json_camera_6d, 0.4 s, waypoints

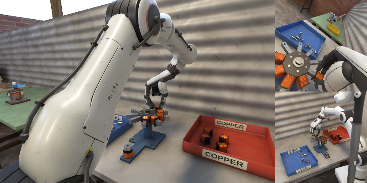R 97 73 799, 3 97 24, -84 -10 53, 25, tips 22 43 176, 33 90 178, 9 90 178, -14 57 90, -30 56 80. Base. Camera 414, -3 -97 -24
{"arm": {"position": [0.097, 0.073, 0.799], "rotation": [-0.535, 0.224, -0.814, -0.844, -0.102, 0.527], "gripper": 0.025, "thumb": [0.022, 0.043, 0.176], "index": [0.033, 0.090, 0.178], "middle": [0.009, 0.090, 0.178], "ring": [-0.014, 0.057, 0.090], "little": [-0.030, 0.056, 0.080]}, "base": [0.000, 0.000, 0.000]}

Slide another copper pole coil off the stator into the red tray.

{"arm": {"position": [0.113, 0.066, 0.822], "rotation": [-0.535, 0.225, -0.814, -0.844, -0.102, 0.527], "gripper": 0.011, "thumb": [0.022, 0.054, 0.174], "index": [0.033, 0.084, 0.176], "middle": [0.009, 0.083, 0.176], "ring": [-0.015, 0.058, 0.083], "little": [-0.030, 0.058, 0.075]}, "base": [0.000, 0.000, 0.001]}
